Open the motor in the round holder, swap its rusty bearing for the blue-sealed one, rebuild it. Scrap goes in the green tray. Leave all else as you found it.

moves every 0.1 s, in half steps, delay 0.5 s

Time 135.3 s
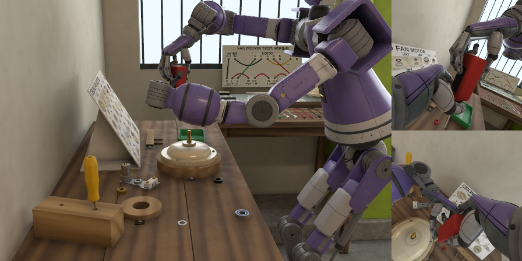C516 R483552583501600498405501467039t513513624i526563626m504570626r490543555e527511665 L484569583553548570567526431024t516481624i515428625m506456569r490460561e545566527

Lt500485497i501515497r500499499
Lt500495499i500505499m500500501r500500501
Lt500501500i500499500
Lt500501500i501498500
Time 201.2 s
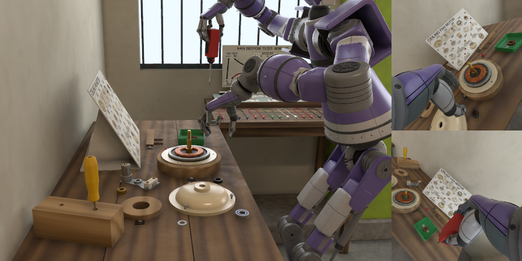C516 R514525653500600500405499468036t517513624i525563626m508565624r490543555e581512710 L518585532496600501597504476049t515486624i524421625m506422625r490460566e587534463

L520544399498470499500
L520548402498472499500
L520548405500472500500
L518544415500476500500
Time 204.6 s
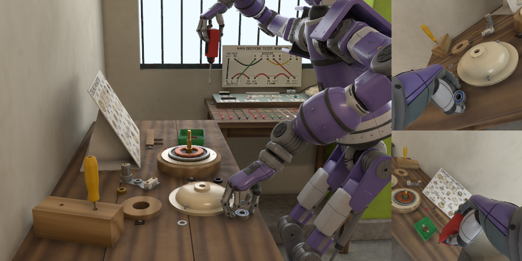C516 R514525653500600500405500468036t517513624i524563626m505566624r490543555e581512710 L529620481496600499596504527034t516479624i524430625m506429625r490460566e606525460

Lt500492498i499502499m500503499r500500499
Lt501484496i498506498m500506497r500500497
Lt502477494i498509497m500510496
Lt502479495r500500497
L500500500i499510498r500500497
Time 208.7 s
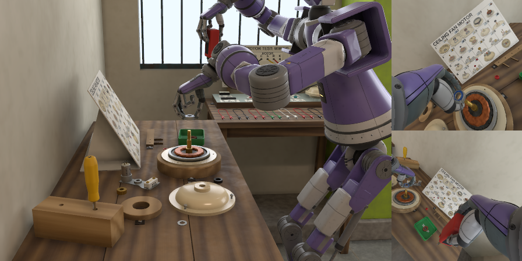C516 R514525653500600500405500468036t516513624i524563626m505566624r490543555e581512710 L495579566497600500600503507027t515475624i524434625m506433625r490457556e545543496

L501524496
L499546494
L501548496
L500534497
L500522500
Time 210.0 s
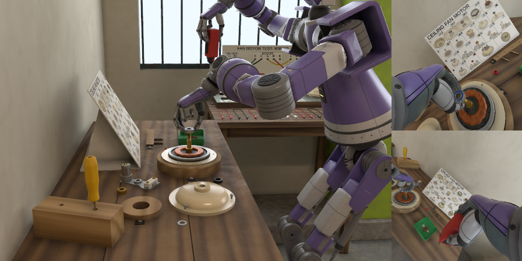C516 R514525653500600500405500468036t516513624i524563626m505566624r490543555e581512710 L494591565496600500600504506027t515475624i524434625m506433625r490457556e548549495

L500524500
L500518500
L500516500
L500510500
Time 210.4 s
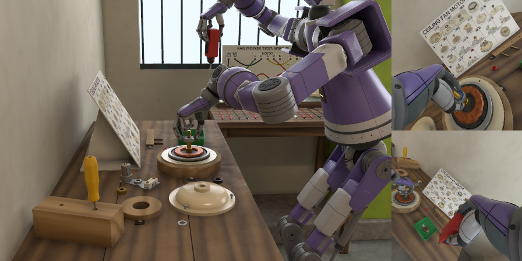C516 R514525653499600500405499468036t516513624i524563626m505566624r490543555e581512710 L494600565497600500600503506027t515475624i524434625m506433625r490457556e550552496

hold
hold
L501502498
L501500498
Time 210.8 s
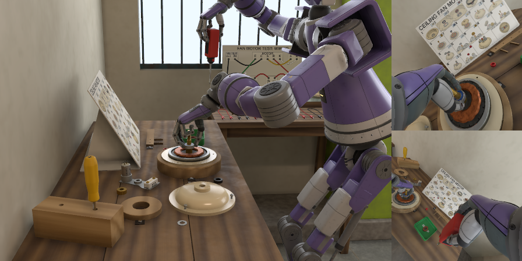C516 R514525653499600500405500468036t516513624i524563626m505566624r490543555e581512710 L494603565496600500600504506027t515475624i524434625m506433625r490457556e551554496

hold
Rt501544486 L500500500
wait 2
Lt500490498i500505499m500505499
Lt500499500i500501500m500501500
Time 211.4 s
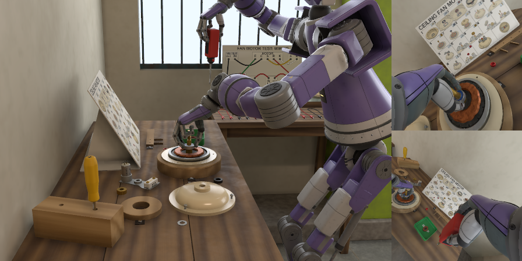C516 R514526653500600500405500468036t516513624i524563626m505566624r490543555e581512710 L494603565496600500600504506027t515475624i524434625m506433625r490457556e551554496

Lt500501500i500499500m500499500
Lt500501500i499498500m500498500
Rt504543486 Lt500502500i500498500m500498500
Lt500502500i500497500m500497500
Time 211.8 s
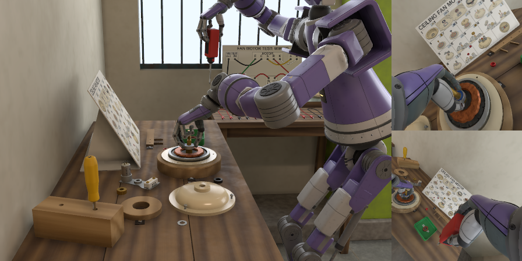C516 R514525653500600500405500468036t515513624i524563626m505566624r490543555e581512710 L494603565496600500600504506027t515476624i524434625m506433625r490457556e551554496

Lt500508500i500490500m500492500r500501504
Lt500507500m500492500r500502506
Lt500505500r500502508
Lm500497500
Lr500500504
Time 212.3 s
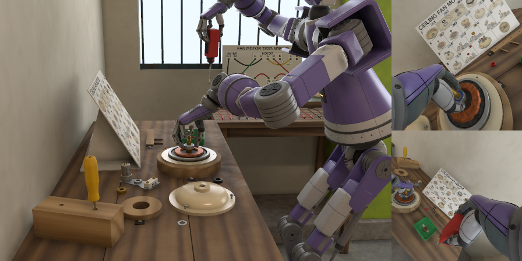C516 R514525653500600500405500468036t515513624i524563626m505566624r490543555e581512710 L494603565496600500600504506034t515479624i524431625m506430625r490457556e551554496

Lr500500502
L500484500
L500452500
Rt505544486m500481490 L500430500e484468495
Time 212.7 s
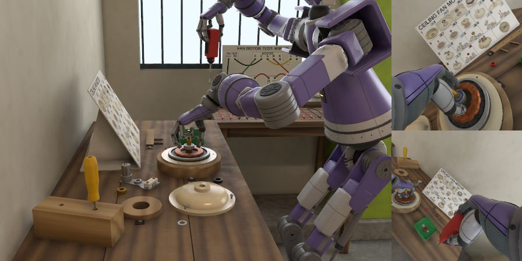C516 R514525653500600500405500468036t515513624i524563626m505566624r490543555e581512710 L494603565496600500600504506048t515485624i524422626m506422625r490460564e551554496

L501428498e482464497
L501448498
L500474500
hold
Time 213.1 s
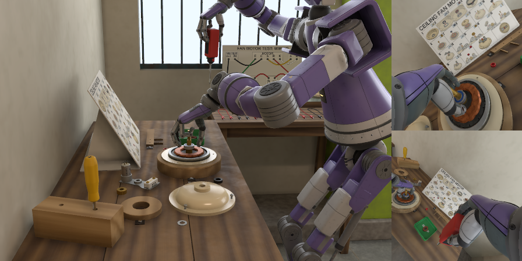C516 R514525653500600500405500468036t515513624i524563626m505566624r490543555e581512710 L494597565496600500600504506049t515485624i524422626m506422625r490460565e550553496

hold
hold
Li500498500m500501500
Lt500506501i499491501m500511495
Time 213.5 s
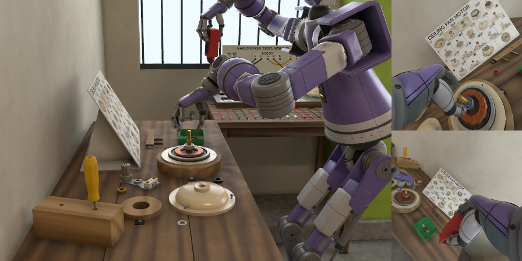C516 R514525653499600500405500468036t516513624i524563626m507566624r490543555e581512710 L495588565496600500600504506049t515485624i524422626m506422625r490460565e548547495

Lt500516501i496482501m499526480
Lt500523499i494478499m500532461
Lt500521497i494481497m500522457
Li495490497m501509470
Lt500506499m501502487
Lm500501495
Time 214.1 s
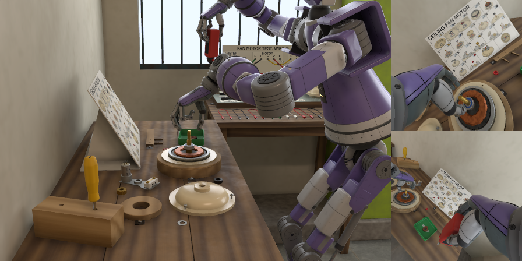C516 R514525653500600500405500468036t516513624i524563626m507566624r490543555e581512710 L495588565496600500600504506051t515488625i523417626m506428623r490460565e547547495

hold
Lm500500499
hold
hold
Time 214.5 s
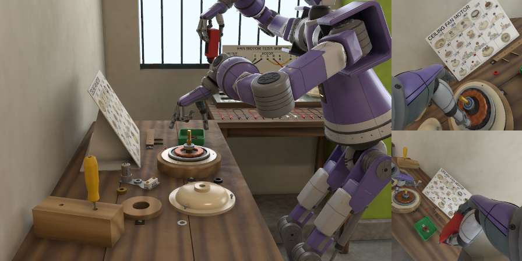C516 R514525653500600500405500468036t516513624i524563626m507566624r490543555e581512710 L495588565496600500600504506071t515511623i516395624m506456577r490460565e547547495

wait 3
L505504464501504498500t500492502i500510502
L511508427504510498500t500486501i500515501
L514510400507516498500t500485499i500517496
L517510392508518499500t500489496i500513490e589468407
L517512389508518499500t500491491i500511485e594458414
L517512389508518496500t501489485i500504492
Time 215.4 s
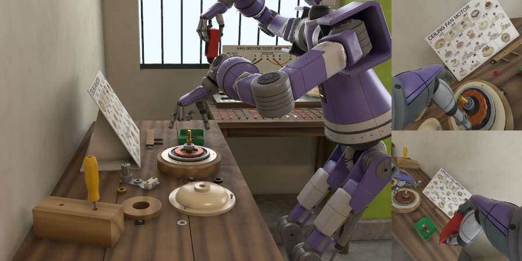C516 R513526653500600500405500468036t516513624i524563626m507566624r490543555e581512710 L495589563497600500600503505070t515511623i515397624m506457574r490460565e549547493

Rt505544486i496478491m499481491 L517512387508518496500t500492489i500502495
L515512388508518496500t500493500i501507496m500500499
L517512387508516496500t499501500i500501497m500499500
L515512388510516497500t500497498i500502500m500500499
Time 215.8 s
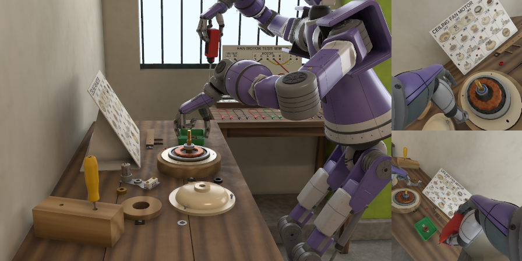C516 R514525653499600500405499468036t516513624i524563626m507566624r490543555e582512710 L498591542498600506600502493042t515494621i515418616m506457574r490460565e567541474

L513510401508516499500t501490493i501506498m500500497r500500498
L510508425506512499500t500500497i500498500m500501500r500500501
L506504456m500500501r500500501
L502502484500502500500i499494501
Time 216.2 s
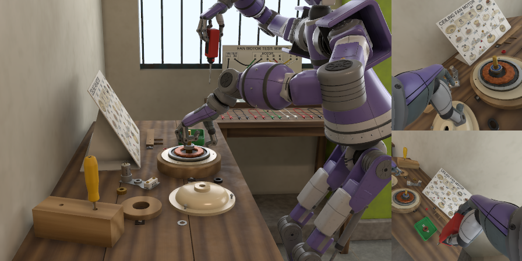C516 R514525653500600500405500468036t518513624i523563626m507565624r490543555e582512710 L502594519502599511598500481030t516485613i516424609m506456574r490460565e584533464

Lt500503500
Rt502544486m498482492
hold
hold
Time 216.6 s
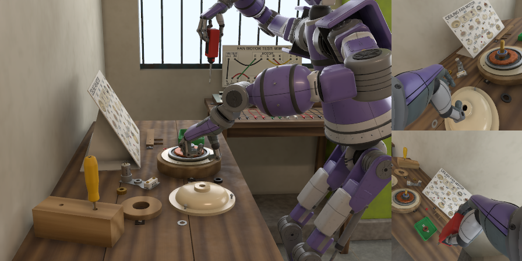C516 R514525653499600500405500468036t518513624i523563626m507565624r490543555e581512710 L504595502504599515596500473028t516482608i516423609m506457573r490460566e593529461

L502528507
L504558511
L504576508
Rt501544486 L502576504
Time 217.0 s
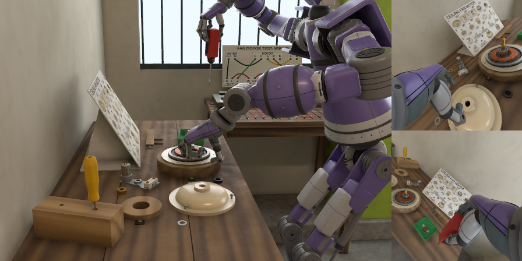C516 R514525653500600500405500468036t518513624i523563626m506565624r490543555e581512710 L504595502504599515596500473032t516485608i516421609m506456574r490460566e593529461

L502562501e484518508
L502544501
L500526500
L501520498
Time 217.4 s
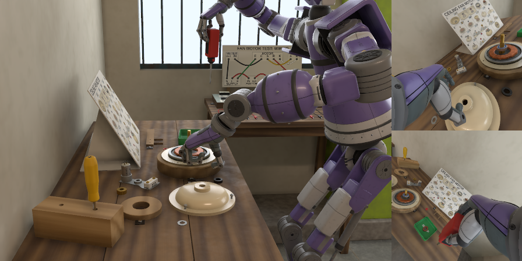C516 R514525653500600500405500468036t518513624i523563626m506565624r490543555e581512710 L505603503504599515596500472032t516485608i516421609m506456574r490460566e591532462

L501512498
Rt500544486
hold
Lt499501501
